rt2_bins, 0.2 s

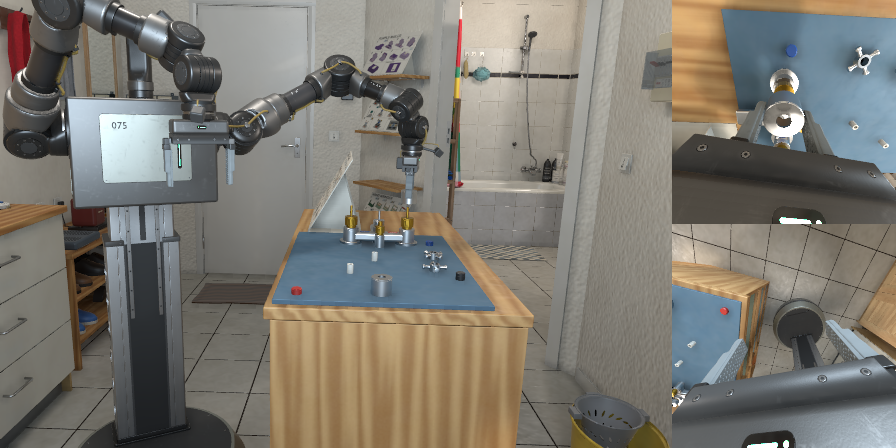R 453 61 1144, 0 0 -100, 0 -100 0, 110. L 153 783 1037, 0 0 -100, 79 -62 0, 49. Base. Camera 1547 -173 1292, -87 44 -21, 44 90 3

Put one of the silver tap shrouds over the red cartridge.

0 128 128 128 128 128 128 0 128 127 125 128 128 128 164 128 128 128
